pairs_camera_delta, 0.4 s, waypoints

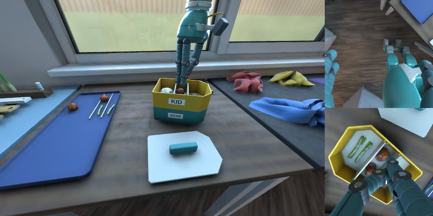R 74 -99 329, -6 84 54, -84 25 -48, 0, tips 0 16 141, 12 19 157, -12 20 157. L -303 -56 -195, 0 81 58, 70 -42 58, 126, tips 0 75 145, 12 -74 147, -12 -74 147. Base. Head -46 36. Camera 265, 0 -81 -58

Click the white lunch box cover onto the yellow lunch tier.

R: position x=-12 y=+8 z=-2 rotation rx=-3.3 ry=-33.4 rz=-20.5 thumb thumb_x=+0 thumb_y=+19 thumb_z=-16 index index_x=+0 index_y=-6 index_z=-1 middle middle_x=+0 middle_y=-6 middle_z=-1 | L: position x=+0 y=+0 z=+0 | base forward=+0 left=+0 turn_left=+0.0
